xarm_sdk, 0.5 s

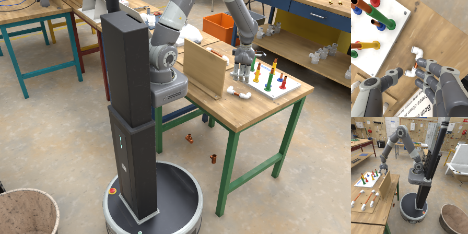R 559 -46 128, 15 4 -99, -84 -53 -15, 30, tips 0 -28 175, 30 26 178, 0 25 178, -30 26 178. Base. Camera -563 -973 936, 46 64 -62, 82 -58 2
arm.set_servo_cartesian([558.8, -45.5, 127.6, -171.4, -2.8, -58.3])
arm.set_gripper_position(168)
arm.move_thumb(0.0, -28.0, 175.5)
arm.move_index(30.3, 26.1, 177.9)
arm.move_middle(0.0, 25.4, 177.8)
arm.move_ring(-30.3, 26.2, 177.8)
base.move(0.0, 0.0, 0.0)

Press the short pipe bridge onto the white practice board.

arm.set_servo_cartesian([528.0, -52.4, 75.7, -168.1, 0.0, -70.0])
arm.set_gripper_position(172)
arm.move_thumb(0.0, -28.2, 175.4)
arm.move_index(30.3, 26.2, 177.8)
arm.move_middle(0.0, 26.2, 177.5)
arm.move_ring(-30.3, 26.2, 177.7)
